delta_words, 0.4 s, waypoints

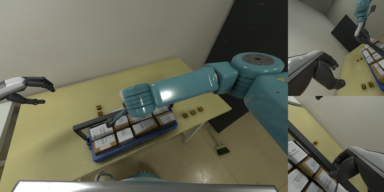R -59 415 261, 4 100 5, -40 -3 92, 15, tips 15 31 124, 22 61 125, 4 61 127. L -375 349 278, 36 87 35, -62 50 -60, 44, tips 15 -17 125, 21 -76 126, 4 -77 126. Base. Head 1 52. Camera 610, 0 79 62, 100 0 0

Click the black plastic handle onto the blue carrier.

R right 2 down 9 away 1 tipaway 0 close 14t502520493i499489496m500492497 L right 0 open 1t500500500i500500500m500499500 B500500500 E499500
